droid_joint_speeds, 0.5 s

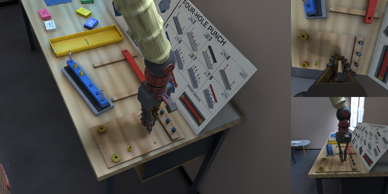R joints -6 49 37 68 0 25 -90, 646 61 47, 0 0 -100, 99 10 0, 9. Torso joints 404. Camera 264 -408 869, 39 52 -76, 85 -51 9

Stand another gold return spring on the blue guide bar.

[-0.21, -0.37, 0.02, 0.27, 0.00, 0.07, 0.21, 1.00, 0.000]
